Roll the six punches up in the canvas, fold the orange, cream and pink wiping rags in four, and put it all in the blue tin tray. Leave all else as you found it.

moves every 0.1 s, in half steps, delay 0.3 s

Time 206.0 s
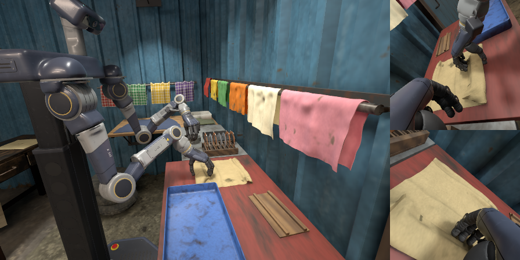C516 R504611448503600500599497512058t515510624i521583625m504583625r488583622l472585609e435584382 L492586501505600493447509584030t515476624i524431625m506430625r490460566l478461560e419581513

Rt500511498i500494499m500495499r500497500l500497500
Rt500508499i500494500m500495500r500495500l500495500
Ri500496500m500496500r500495500
R498500500t500501500i500498500m500498500r500498500l500498500
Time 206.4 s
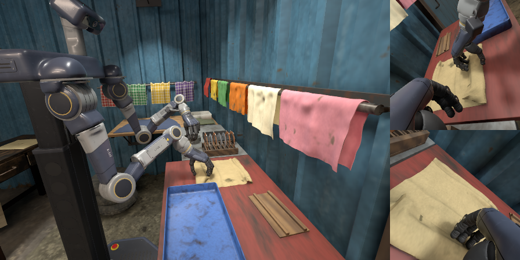C516 R504611448503600500599497512045t515519624i521578625m504580625r488578622l472579609e435584382 L492586501505600493447509584030t515476624i524431625m506430625r490460566l478461560e419581513

Rt500499500i500499500r500500499l500501500
Rt500497500i500501500r500502500l500503500
Rt500499500r500499500l500501500
Rt501504500i500498500r500495500l500496500
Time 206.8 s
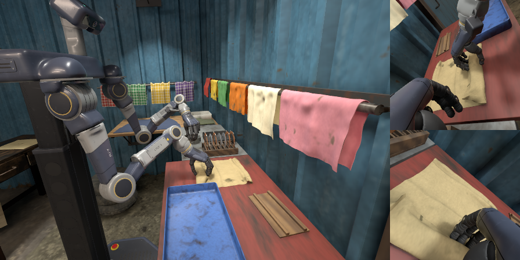C516 R504611448503600500599497512040t515520624i521575625m504576625r488575622l472575609e435584382 L492586501505600493447509584030t515476624i524431625m506430625r490460566l478461560e419581513

Rt501509499i500495499m500498500r500495500
Rt501512498i500493499m500497499
hold
Rt500506500i500497500m500499500r500497500
